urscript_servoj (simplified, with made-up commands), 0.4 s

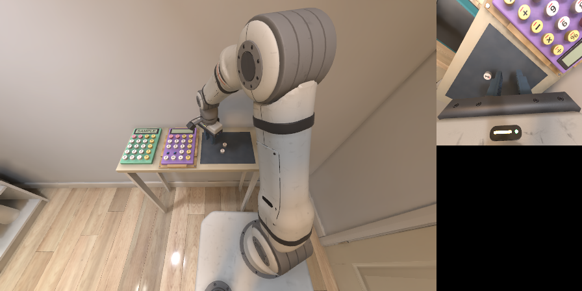R joints -26 21 116 1 43 -111, 471 206 68, 1 1 -100, 68 73 1, 28. Torso joints 404. Camera -1 152 628, 61 2 -79, 3 -100 0
servoj([-0.4607, 0.3611, 2.0259, 0.0105, 0.7442, -1.9412])
rq_move(191)
set_torso([0.404])

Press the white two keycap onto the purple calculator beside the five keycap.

servoj([-0.3160, 0.3796, 2.0839, 0.0043, 0.6697, -2.0821])
